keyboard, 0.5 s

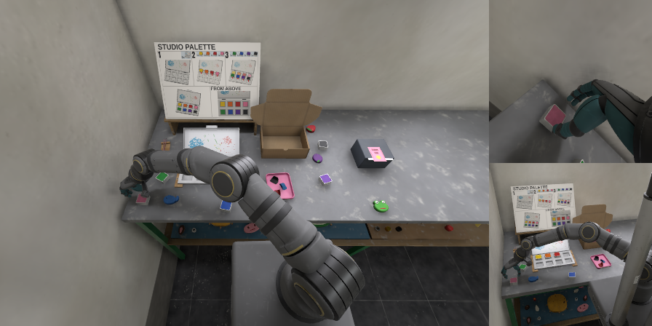R -392 673 347, 0 100 0, -100 0 1, 51, tips 13 8 104, 17 71 106, 3 71 106. Base. Head -1 54. Camera 732, 0 81 59, 100 0 0

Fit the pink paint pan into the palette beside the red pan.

> d1 f29 x1
